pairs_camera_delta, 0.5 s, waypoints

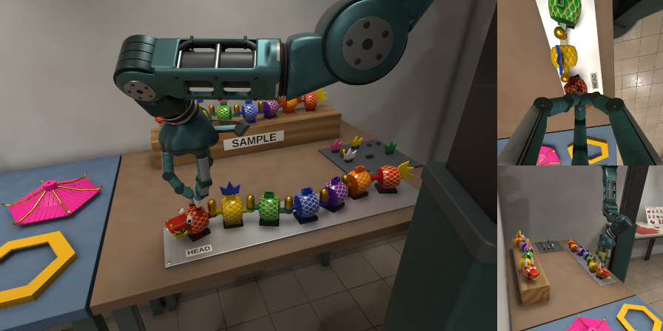R -98 48 536, 3 88 48, -41 44 -80, 3, tips 0 -9 151, 7 4 151, -10 6 151. Base. Camera 1187, -5 -88 -47

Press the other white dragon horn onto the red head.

position x=+2 y=+19 z=+10 rotation rx=+0.0 ry=+0.0 rz=+0.1 grip=+26 thumb thumb_x=+0 thumb_y=+24 thumb_z=-16 index index_x=-32 index_y=-17 index_z=-28 middle middle_x=+32 middle_y=-18 middle_z=-28
